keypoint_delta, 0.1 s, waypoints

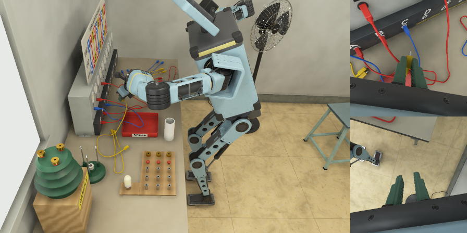R 182 1015 1983, -21 97 -12, -50 -1 86, 22. L -231 985 1319, -41 85 32, 62 0 79, 11. Base. Camera 1117, 4 64 77, 100 -6 0

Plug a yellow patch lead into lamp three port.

R500500500 L488489574458497444488497452 B500500500
